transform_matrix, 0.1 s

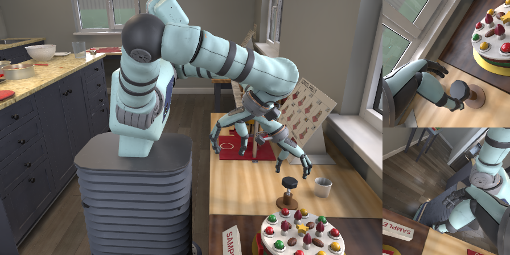R 319 -379 298, 0 0 -100, -97 25 0, 44, tips 13 11 105, 20 67 106, 6 68 106. L 526 -192 127, 0 1 -100, -95 32 1, 68, tips 13 1 104, 20 -79 105, 5 -79 105. Base. Camera 281 -1034 629, -8 92 -39, 100 7 -2
right matrix: -0.254 -0.967 0.002 0.319 -0.967 0.254 0.002 -0.379 -0.002 -0.002 -1.000 0.298; gripper: 0.044; thumb: 0.013 0.011 0.105; index: 0.020 0.067 0.106; middle: 0.006 0.068 0.106
left matrix: -0.320 -0.947 -0.004 0.526 -0.947 0.320 0.006 -0.192 -0.004 0.006 -1.000 0.127; gripper: 0.068; thumb: 0.013 0.001 0.104; index: 0.020 -0.079 0.105; middle: 0.005 -0.079 0.105
base: 0.000 0.000 0.000

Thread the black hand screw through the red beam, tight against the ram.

right matrix: -0.254 -0.967 0.001 0.318 -0.967 0.254 0.002 -0.379 -0.003 -0.001 -1.000 0.298
left matrix: -0.320 -0.947 -0.001 0.526 -0.947 0.320 0.003 -0.192 -0.002 0.001 -1.000 0.116; index: 0.020 -0.078 0.105
